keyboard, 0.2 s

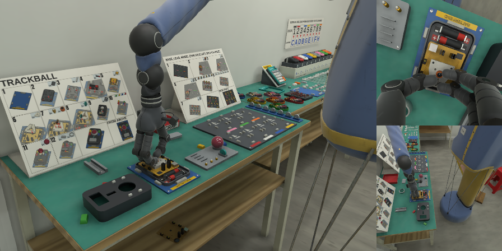R -96 460 836, 2 100 -2, -49 -1 -87, 3, tips 0 -15 159, 15 15 161, -15 7 158. Camera 483, 1 38 92, 100 -3 0

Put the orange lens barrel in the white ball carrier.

> x3 thumb 0 -2 1 index 0 2 1
